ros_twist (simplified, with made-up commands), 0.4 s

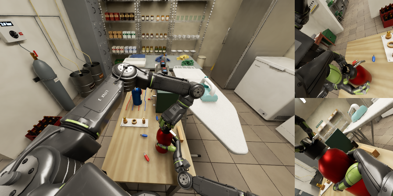R 424 111 112, 22 97 -9, 98 -22 1, 90, tips 16 -11 122, 21 94 127, 4 93 126, -12 93 122, -27 92 108. L 416 110 254, 0 0 -100, 87 -49 0, 27, tips 15 -25 124, 24 -68 125, 6 -66 124, -10 -42 56, -22 -42 51. Base. Head 30 39. Camera 97 43 691, 67 39 -63, 50 -87 0

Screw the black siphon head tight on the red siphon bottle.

right_twist: {linear: {x: 0.000, y: -0.001, z: 0.000}, angular: {x: 0.00, y: 0.00, z: 0.00}}
right_gripper: {position: 0.075}
right_thumb: {thumb_x: 0.000, thumb_y: 0.000, thumb_z: 0.000}
right_index: {index_x: 0.000, index_y: 0.000, index_z: 0.000}
right_middle: {middle_x: 0.000, middle_y: 0.000, middle_z: 0.000}
right_ring: {ring_x: 0.000, ring_y: 0.000, ring_z: 0.000}
right_little: {little_x: 0.000, little_y: 0.000, little_z: 0.000}
left_twist: {linear: {x: 0.001, y: -0.001, z: 0.000}, angular: {x: 0.00, y: -0.01, z: 0.63}}
left_gripper: {position: 0.035}
left_thumb: {thumb_x: 0.000, thumb_y: 0.005, thumb_z: 0.000}
left_index: {index_x: 0.000, index_y: 0.000, index_z: 0.000}
left_middle: {middle_x: 0.000, middle_y: -0.004, middle_z: 0.001}
left_ring: {ring_x: 0.000, ring_y: 0.003, ring_z: 0.015}
left_little: {little_x: 0.001, little_y: 0.004, little_z: 0.013}
cmd_vel: {linear: {x: 0.000, y: 0.000}, angular: {z: 0.000}}
head: {pan: 0.00, tilt: 0.00}
